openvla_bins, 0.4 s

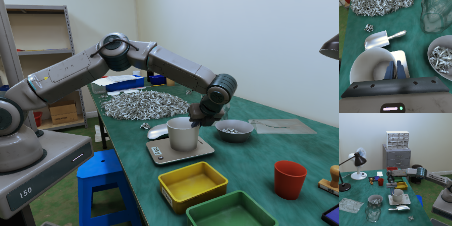R 99 47 788, -23 52 82, 96 -2 28, 8. Camera 389, -4 -95 -32

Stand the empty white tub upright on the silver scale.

128 128 128 127 128 128 84
